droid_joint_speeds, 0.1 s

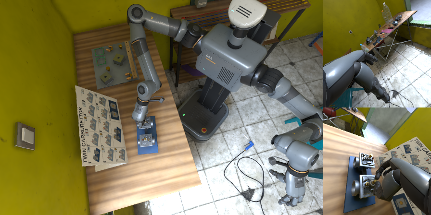R joints 102 80 -114 129 52 -43 76, 558 -161 120, 0 -1 -100, 98 22 0, 0, tips 17 36 108, 25 55 109, 6 44 64, -13 42 57. L joints -15 71 34 130 51 -103 65, 423 509 239, 1 0 -100, -64 -77 0, 96, tips 17 13 122, 29 -106 123, 6 -107 125, -18 -107 121. Torso joints 605. Base. Camera 710 148 1064, -27 -28 -92, -65 76 -3

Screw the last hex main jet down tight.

[-0.05, -0.56, 0.31, -0.05, 0.35, -1.52, 1.89, 1.00, 0.000, 0.000, 0.000, 0.000, 0.000, 0.000, 0.000, 0.000, 0.000, 0.000, 0.000, 0.000, 0.00, 0.01, -0.01, -0.01, 0.00, 0.00, 0.00, 0.00, 0.000, 0.000, 0.000, 0.000, 0.000, 0.000, 0.000, 0.000, 0.000, 0.000, 0.000, 0.000, 0.000, 0.000, 0.000, 0.00]
